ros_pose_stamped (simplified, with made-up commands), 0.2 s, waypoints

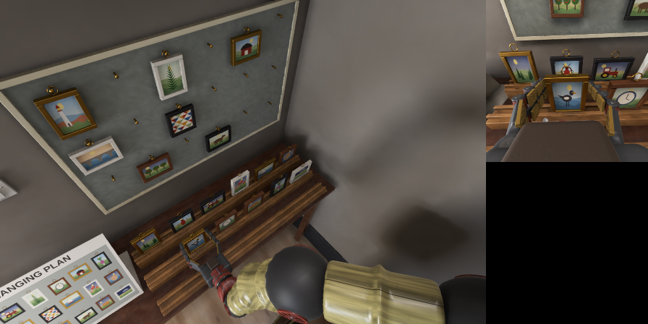R 633 211 131, 96 -1 -26, -1 -100 1, 89. Base. Camera 257 293 1037, 49 -39 -78, -62 -79 1
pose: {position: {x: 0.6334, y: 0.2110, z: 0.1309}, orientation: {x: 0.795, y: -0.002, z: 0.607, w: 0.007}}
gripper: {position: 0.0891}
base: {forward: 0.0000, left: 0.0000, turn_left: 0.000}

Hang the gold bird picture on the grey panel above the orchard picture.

pose: {position: {x: 0.6343, y: 0.2106, z: 0.1438}, orientation: {x: 0.795, y: -0.002, z: 0.607, w: 0.007}}
gripper: {position: 0.0782}
base: {forward: 0.0002, left: -0.0002, turn_left: 0.000}
